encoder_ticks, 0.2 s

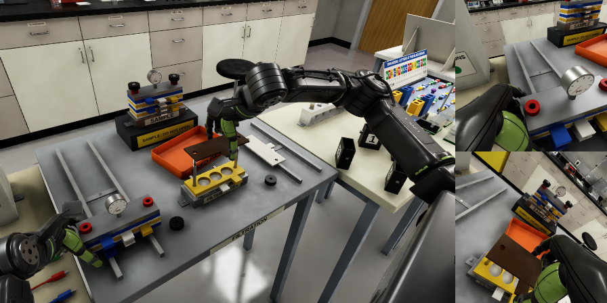R joints 109 24 -84 97 71 -96 78, 521 -61 150, 0 -1 -100, 99 -15 0, 50, tips 15 2 125, 15 90 126, 6 45 63, -10 43 56, -22 42 51. L joints 69 58 -58 84 95 -59 20, 576 267 22, -8 -50 -86, -99 15 0, 70, tips 15 12 123, 15 -104 124, 7 -43 74, -10 -40 66, -22 -39 59. Torso joints 246. Camera 127 369 564, 52 -61 -59, -72 -69 7
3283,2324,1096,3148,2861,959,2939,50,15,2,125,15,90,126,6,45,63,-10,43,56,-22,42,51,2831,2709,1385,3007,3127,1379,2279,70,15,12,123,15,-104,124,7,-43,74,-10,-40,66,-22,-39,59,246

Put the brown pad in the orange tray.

3295,2320,1105,3134,2871,949,2927,35,15,16,125,16,78,126,6,45,63,-10,43,55,-21,41,52,2831,2709,1385,3006,3128,1379,2278,70,15,13,123,15,-104,124,7,-43,75,-10,-40,66,-21,-39,59,246
